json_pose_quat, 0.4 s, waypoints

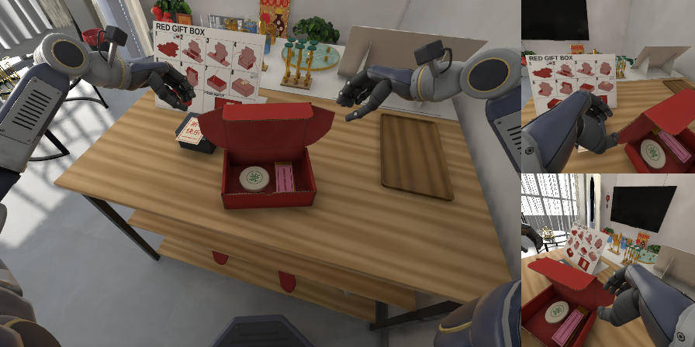R 537 -217 270, 7 55 -83, 98 12 16, 32, tips 15 23 125, 21 70 125, 4 70 125, -13 71 121, -28 73 109. L 619 156 245, -11 -62 -78, -98 21 -3, 32, tips 15 -23 124, 21 -70 125, 4 -71 125, -13 -71 122, -28 -73 110. Base. Head -3 52. Camera 109 -4 594, 61 -3 -79, -5 -100 0
{"right": {"position": [0.537, -0.217, 0.270], "rotation": [0.156, -0.619, -0.730, -0.243], "gripper": 0.032, "thumb": [0.015, 0.023, 0.125], "index": [0.021, 0.070, 0.125], "middle": [0.004, 0.070, 0.125], "ring": [-0.013, 0.071, 0.121], "little": [-0.028, 0.073, 0.109]}, "left": {"position": [0.619, 0.156, 0.245], "rotation": [0.249, 0.587, -0.738, 0.222], "gripper": 0.032, "thumb": [0.015, -0.023, 0.124], "index": [0.021, -0.070, 0.125], "middle": [0.004, -0.071, 0.125], "ring": [-0.013, -0.071, 0.122], "little": [-0.028, -0.073, 0.110]}, "base": [0.000, 0.000, 0.000], "head": [-0.048, 0.907]}

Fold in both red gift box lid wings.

{"right": {"position": [0.590, -0.245, 0.245], "rotation": [0.259, -0.605, -0.720, -0.218], "gripper": 0.034, "thumb": [0.015, 0.024, 0.124], "ring": [-0.012, 0.070, 0.122], "little": [-0.027, 0.073, 0.109]}, "left": {"position": [0.615, 0.156, 0.233], "rotation": [0.261, 0.601, -0.723, 0.219], "middle": [0.004, -0.070, 0.125], "little": [-0.028, -0.072, 0.109]}, "base": [0.000, 0.000, -0.001]}
